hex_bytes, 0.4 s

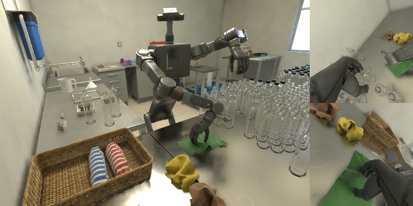R 244 589 808, 3 100 1, -93 3 -36, 51, tips 15 14 124, 21 81 125, 4 80 125, -13 80 122, -27 82 109. L 459 211 957, 0 100 0, -17 0 99, 46, tips 15 -16 124, 21 -78 125, 4 -78 125, -13 -78 122, -27 -80 110. Base. Camera 604, -2 38 93, 100 4 0

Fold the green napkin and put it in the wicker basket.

7FE7DE80880080080073780080080080C7DB7FE800800800800800800800800800800800800800800800846800800800800800800800800800800800800800800800800800800
